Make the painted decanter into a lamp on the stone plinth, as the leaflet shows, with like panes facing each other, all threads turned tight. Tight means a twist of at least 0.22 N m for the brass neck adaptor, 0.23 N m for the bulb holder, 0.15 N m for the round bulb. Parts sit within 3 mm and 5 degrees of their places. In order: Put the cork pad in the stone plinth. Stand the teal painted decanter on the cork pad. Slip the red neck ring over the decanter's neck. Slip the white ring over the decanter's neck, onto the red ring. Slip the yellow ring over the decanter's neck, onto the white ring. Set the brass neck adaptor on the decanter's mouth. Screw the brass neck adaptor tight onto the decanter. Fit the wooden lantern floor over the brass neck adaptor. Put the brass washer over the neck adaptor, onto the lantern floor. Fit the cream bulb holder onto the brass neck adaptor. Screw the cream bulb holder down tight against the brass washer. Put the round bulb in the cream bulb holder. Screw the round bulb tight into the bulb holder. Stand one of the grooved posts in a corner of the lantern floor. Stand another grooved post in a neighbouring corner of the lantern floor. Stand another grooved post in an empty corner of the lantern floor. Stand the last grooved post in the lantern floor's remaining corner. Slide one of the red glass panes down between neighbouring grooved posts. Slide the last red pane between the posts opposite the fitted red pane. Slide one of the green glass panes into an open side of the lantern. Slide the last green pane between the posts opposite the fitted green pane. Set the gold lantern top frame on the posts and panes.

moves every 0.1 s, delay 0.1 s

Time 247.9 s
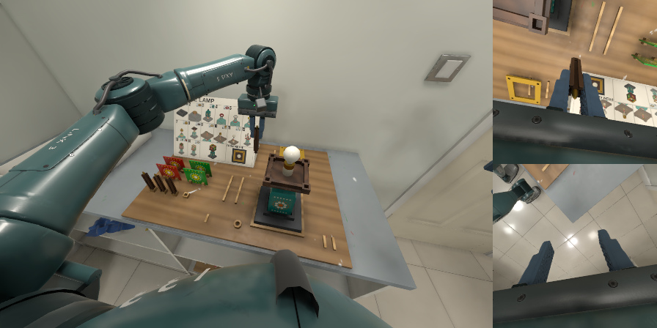C543 R606551298500600500563500577062e634528235 L511573369500600500403500522016e451529324 E512543

L542477482500500500500
L539478473
L537481468
L537485467
L533489471
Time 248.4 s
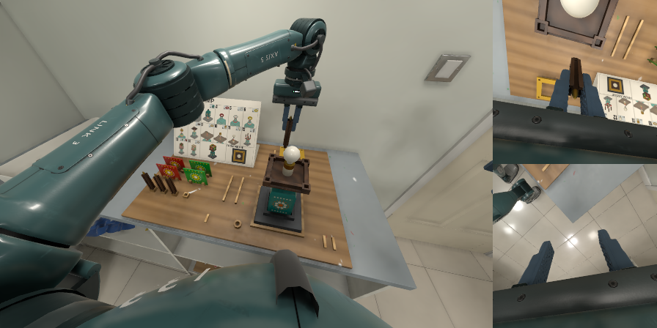C543 R606551298500600500563500577062e634528235 L534562358500600500402500522016e471522319 E512543

L526494477
L517503485
L508509492
L503508497
hold
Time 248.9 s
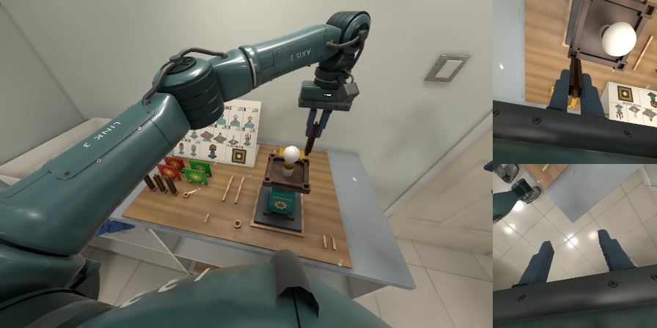C543 R606551298500600500563500577062e634528235 L546560347500600500402500522016e479521316 E512543

hold
hold
L500501500
L500503499
L500504499500501500500
L500504498
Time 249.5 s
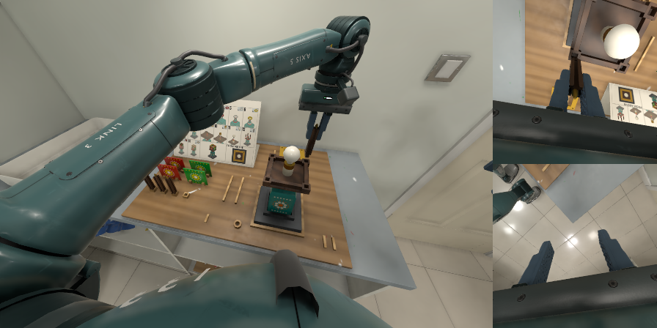C543 R606551298500600500563500577062e634528235 L546562347500600500402500522016e479522316 E512543

L500504498500501500500
L501503498501501500500
L501503499
L500504500500501500500
L499505500
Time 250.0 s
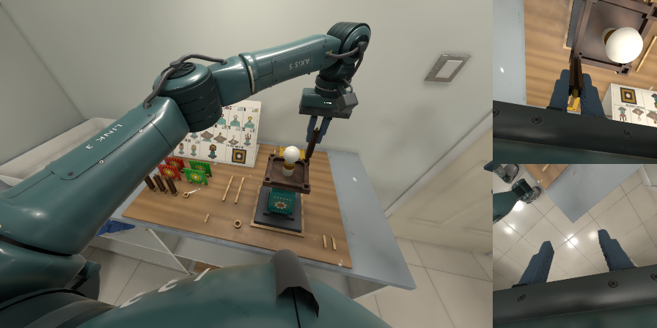C543 R606551298500600500563500577062e634528235 L546564346500600501403500524016e478523316 E512543

L500505500
L500505500
L500505500
L500505500
L500505499
